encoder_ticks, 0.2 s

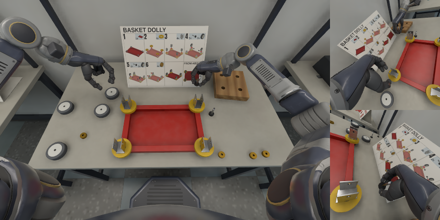R joints 44 71 -79 65 104 -61 -45, 591 -160 97, -4 19 -98, 54 83 14, 18, tips 15 28 125, 24 61 126, 7 61 125, -10 42 56, -22 41 51. L joints 66 82 -72 94 104 -78 -8, 465 228 218, -23 -17 -96, -76 65 7, 32, tips 16 -26 123, 23 -74 125, 6 -73 124, -10 -40 65, -21 -39 58. Torso joints 551. Base. Head 0 57. Camera 104 1 599, 54 0 -84, 0 -100 0
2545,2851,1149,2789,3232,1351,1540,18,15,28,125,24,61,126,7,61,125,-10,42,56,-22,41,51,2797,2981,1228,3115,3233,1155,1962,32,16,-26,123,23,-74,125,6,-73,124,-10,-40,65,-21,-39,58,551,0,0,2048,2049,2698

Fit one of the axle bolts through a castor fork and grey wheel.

2564,2844,1204,2779,3305,1315,1544,4,17,48,119,22,52,123,6,53,122,-11,42,57,-22,42,51,2782,2994,1231,3094,3264,1145,2056,38,15,-19,124,23,-74,124,6,-74,125,-10,-40,66,-21,-39,59,551,0,0,2048,2049,2698
